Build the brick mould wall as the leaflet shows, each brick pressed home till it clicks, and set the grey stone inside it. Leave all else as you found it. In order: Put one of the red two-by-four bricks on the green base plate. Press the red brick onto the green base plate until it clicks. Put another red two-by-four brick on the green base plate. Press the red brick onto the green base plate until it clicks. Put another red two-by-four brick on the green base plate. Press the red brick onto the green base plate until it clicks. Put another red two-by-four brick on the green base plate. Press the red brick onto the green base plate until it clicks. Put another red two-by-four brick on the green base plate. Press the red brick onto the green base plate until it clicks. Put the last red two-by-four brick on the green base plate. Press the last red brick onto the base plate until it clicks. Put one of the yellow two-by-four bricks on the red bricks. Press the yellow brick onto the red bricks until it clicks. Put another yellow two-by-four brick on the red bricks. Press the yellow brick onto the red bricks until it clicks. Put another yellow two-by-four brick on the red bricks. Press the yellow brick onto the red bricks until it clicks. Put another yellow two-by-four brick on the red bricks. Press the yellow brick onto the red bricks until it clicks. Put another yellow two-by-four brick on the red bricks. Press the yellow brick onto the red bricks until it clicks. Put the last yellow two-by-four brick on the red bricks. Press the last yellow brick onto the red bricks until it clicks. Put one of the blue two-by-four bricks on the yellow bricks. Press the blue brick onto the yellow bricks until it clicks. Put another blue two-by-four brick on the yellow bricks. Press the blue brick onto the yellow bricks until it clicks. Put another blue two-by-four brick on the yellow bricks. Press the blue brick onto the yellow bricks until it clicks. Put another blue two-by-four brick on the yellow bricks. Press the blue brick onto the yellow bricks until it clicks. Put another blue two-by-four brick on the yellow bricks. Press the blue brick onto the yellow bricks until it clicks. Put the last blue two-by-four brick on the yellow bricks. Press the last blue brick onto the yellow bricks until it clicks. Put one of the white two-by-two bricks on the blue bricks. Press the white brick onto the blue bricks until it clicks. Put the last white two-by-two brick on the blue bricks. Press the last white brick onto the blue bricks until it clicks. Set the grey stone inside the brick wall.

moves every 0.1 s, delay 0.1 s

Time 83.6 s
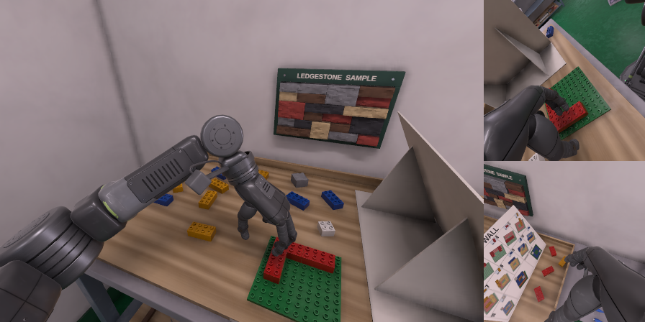C529 R649508289454589500540521589096t515488623i521606624m504606625r487607622l472604602e619509226 L509585322491600504409490539050t515486624i523420626m506420626r490460566l478460559e429566303

hold
hold
Ri501500500r500492501l500499501
Ri502500500m501500500r500462496l502480507
Ri502500500m502500500r502437471l505448498
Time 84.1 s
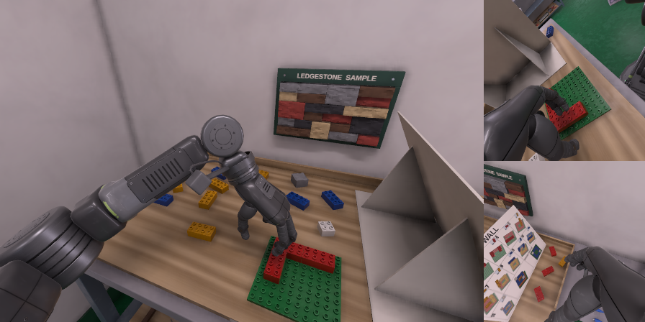C529 R649508289454589500540521589096t515488623i522606624m504606625r487601622l472603603e619509226 L509585322491600504409490539050t515486624i523420626m506420626r490460566l478460559e429566303

Rm502500500r502447450l507438471
Rr502474451l505459452
Rr501495473l502487464
Rl500499485
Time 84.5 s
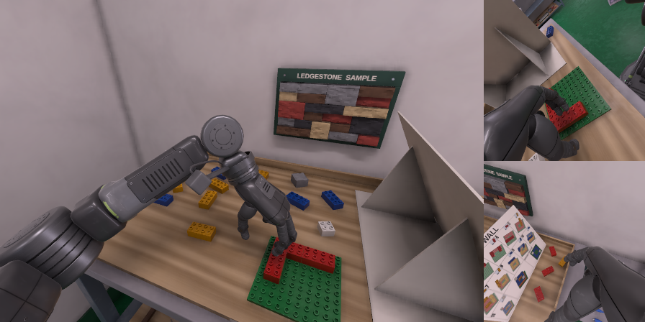C529 R649508289454589500540521589096t515488623i523606624m506606625r489540571l479538570e619509226 L509585322491600504409490539050t515486624i523420626m506420626r490460566l478460559e429566303

Rl501500498
R499499498r500500498l501500498
R502500496500501500500l501500498
R507503492500504501500r500501499
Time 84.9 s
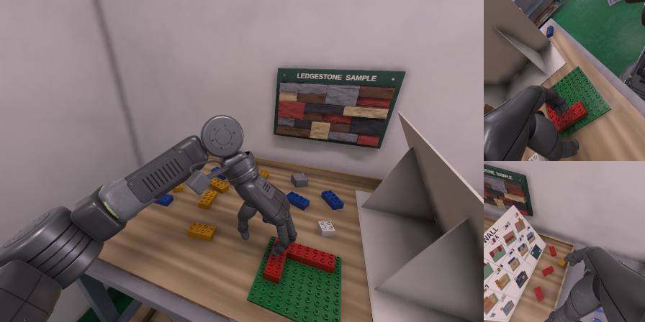C529 R649508288454589500540521589096t515488623i523606624m506606625r490540567l479538563e619509226 L509585322491600504409490539050t515486624i523420626m506420626r490460566l478460559e429566303

R513506487499507502500l500500498
R519511482499510503500
R524515478499512503500
R529521474498514504500l500501499
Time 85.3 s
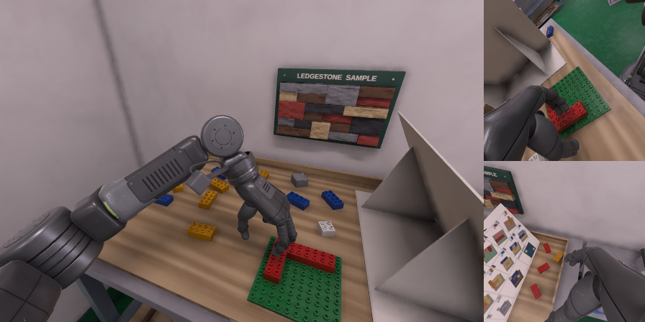C529 R655511283451587504549523584096t515488623i523606624m506606625r490540566l479538560e621511223 L509585322491600504409490539050t515486624i523420626m506420626r490460566l478460559e429566303

R531526472498516506500
R533533472497518507500
R533538473497518507500
R532544476496518508500
